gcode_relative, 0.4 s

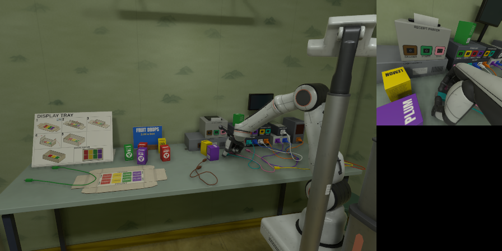R 697 157 823, 30 30 -91, 80 -60 6, 4, tips 24 47 154, 26 83 156, 9 62 100, -14 57 89, -30 56 80. Base. Camera -563 670 1391, 94 -21 -27, -21 -98 1

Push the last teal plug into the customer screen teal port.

G91 G1 X1.0 Y3.4 Z-0.1 A0.0 B0.0 C0.0 S0.0
M100 (middle) 0.1 -0.4 -4.5
M100 (ring) -0.8 0.9 -5.0
M100 (little) -0.4 1.1 -3.7
